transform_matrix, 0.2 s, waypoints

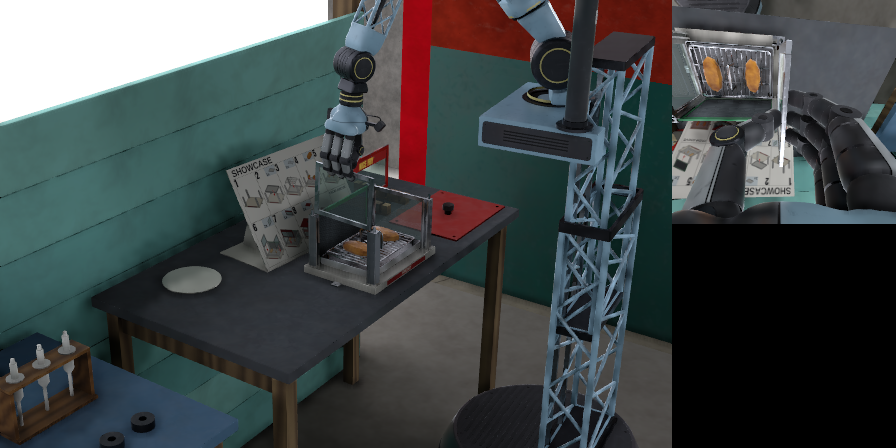R 489 352 324, 5 8 -100, 9 99 8, 0, tips 0 -13 176, 30 10 178, 0 10 178, -30 10 178. Base. Camera -716 2552 1275, 45 -80 -40, -87 -49 0
matrix: -0.995 0.091 0.051 0.489 0.095 0.992 0.081 0.352 -0.043 0.085 -0.995 0.324; gripper: 0.000; thumb: 0.000 -0.013 0.176; index: 0.030 0.010 0.178; middle: 0.000 0.010 0.178; ring: -0.030 0.010 0.178
base: 0.000 0.000 0.000

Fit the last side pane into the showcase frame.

matrix: -0.994 0.091 0.053 0.488 0.095 0.992 0.080 0.352 -0.045 0.085 -0.995 0.318; thumb: 0.000 0.010 0.164; index: 0.030 -0.002 0.172; middle: 0.000 -0.002 0.173; ring: -0.030 -0.002 0.173
